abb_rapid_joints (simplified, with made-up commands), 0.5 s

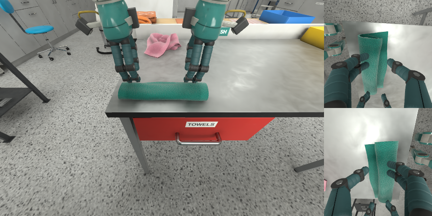R joints 109 41 -115 94 106 -47 -115, 478 -78 869, 5 10 -99, -100 -1 -5, 40, tips 0 -29 145, 12 28 147, -12 28 147. L joints 107 42 -113 93 106 -48 -116, 478 78 869, 4 -11 -99, 100 0 4, 40, tips 0 29 145, 12 -28 146, -12 -28 146. Torso joints 482. Base. Head 0 48. Camera 187 0 1036, 67 0 -74, 0 -100 0
T_ROB_R: MoveAbsJ [108.7,41.0,-114.7,93.8,106.3,-47.4,-115.3], v10, fine, tool0;
T_ROB_R: g_MoveTo 40.3;
T_ROB_R: Set_thumb [0.0,-29.3,145.4];
T_ROB_R: Set_index [11.5,28.2,146.8];
T_ROB_R: Set_middle [-11.5,28.1,146.7];
T_ROB_L: MoveAbsJ [107.0,42.0,-112.6,93.4,105.9,-48.4,-115.7], v10, fine, tool0;
T_ROB_L: g_MoveTo 40.3;
T_ROB_L: Set_thumb [0.0,29.4,145.4];
T_ROB_L: Set_index [11.5,-28.3,146.2];
T_ROB_L: Set_middle [-11.5,-27.8,146.2];
Set_torso [482.4];
Set_base [0.0,0.0,0.0];
Set_head [0.0,47.9];

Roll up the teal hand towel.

T_ROB_R: MoveAbsJ [112.2,42.4,-117.6,101.7,98.9,-43.3,-105.6], v80, fine, tool0;
T_ROB_R: g_MoveTo 74.4;
T_ROB_R: Set_thumb [0.0,-49.8,145.4];
T_ROB_R: Set_index [11.5,48.7,146.8];
T_ROB_R: Set_middle [-11.5,49.4,146.7];
T_ROB_L: MoveAbsJ [111.1,43.3,-116.4,101.3,100.0,-43.7,-107.0], v80, fine, tool0;
T_ROB_L: g_MoveTo 75.6;
T_ROB_L: Set_thumb [0.0,51.0,145.4];
T_ROB_L: Set_index [11.5,-49.9,146.2];
T_ROB_L: Set_middle [-11.5,-49.3,146.2];
Set_head [-0.1,47.9];
